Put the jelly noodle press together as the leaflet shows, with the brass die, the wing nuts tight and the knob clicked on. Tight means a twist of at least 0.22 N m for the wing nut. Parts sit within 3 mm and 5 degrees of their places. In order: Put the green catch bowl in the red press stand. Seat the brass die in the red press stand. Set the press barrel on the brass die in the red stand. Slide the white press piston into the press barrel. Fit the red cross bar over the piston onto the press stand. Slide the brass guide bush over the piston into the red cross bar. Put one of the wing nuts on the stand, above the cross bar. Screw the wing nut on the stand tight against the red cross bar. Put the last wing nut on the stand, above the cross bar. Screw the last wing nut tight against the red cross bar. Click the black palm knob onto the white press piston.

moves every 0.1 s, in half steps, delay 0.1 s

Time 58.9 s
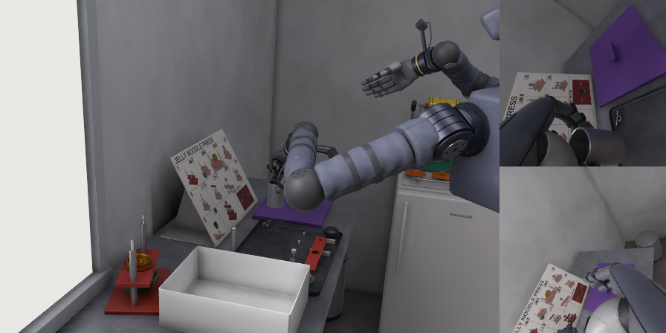C518 R588553632408539495507530595096t515488623i521606624m504606625r487607622l472604602e681558661 L523632623466594498508500400044t515483624i524425625m506424625r490458556l478458551e531598521

L424490431499482502500e494434438
L424496431499482502500
L424498431500482500500
L424498431500482500500
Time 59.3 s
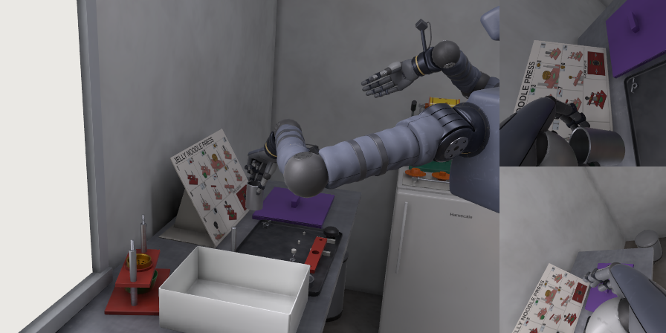C518 R588553631408539495507530595096t515488623i521606624m504606625r487607622l472604602e681558661 L506629607466594493521500402044t515483624i524425625m506424625r490457556l478458551e530584507

L424496431499482502500
L424498431499482502500
L424498431500482500500
L424496431500482500500
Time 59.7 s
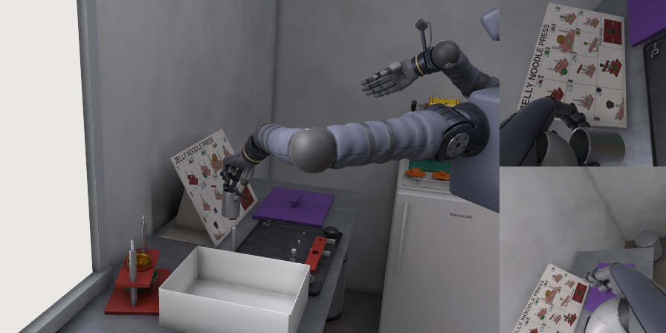C518 R588553631408539495507530595096t515488623i521606624m504606625r487607622l472604602e681558661 L489630592468594488534500406044t515483624i524425625m506424625r490457556l478458551e531568499

L424496431500482500500
L424498431500482500500
L424498431499482502500
L424498431499482502500
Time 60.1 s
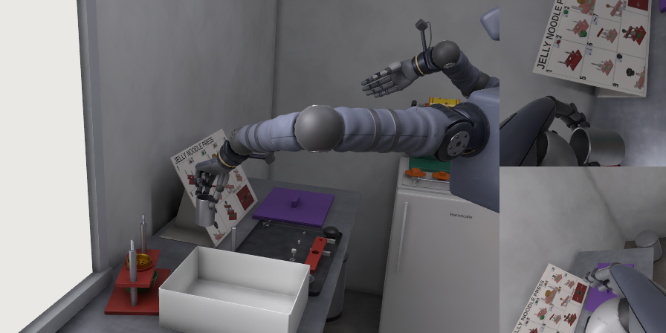C518 R588553631408539495508530595096t515488623i521606624m504606625r487607622l472604602e681558661 L472629577470594484547500412044t515483624i524425625m506424625r490457556l478458551e533558496

L424496431499480502500
L422498430499480502500
L424504431500482500500
L424512434500482500500
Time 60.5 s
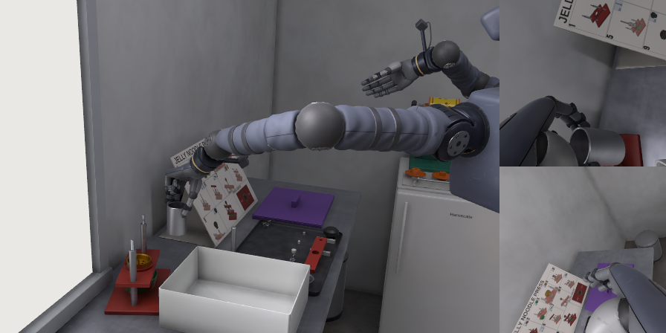C518 R588553631408539495508530595096t515488623i521606624m504606625r487607622l472604602e681558661 L454630562472594480559500420044t515483624i524425625m506424625r490457556l478458551e533558496

L427520436499484502500
L436526442499486502500
L453522456499488502500
L472514474499492502500
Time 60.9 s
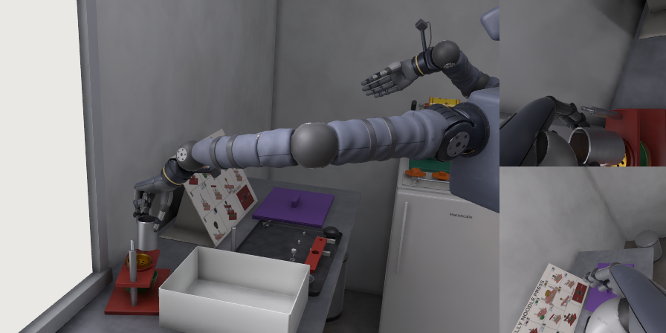C518 R588553631408539495508530595096t515488623i521606624m504606625r487607622l472604602e681558661 L438634547475594477569500427043t515483624i524425625m506424625r490457556l478458551e531569499

L489502488
L498496499
hold
hold
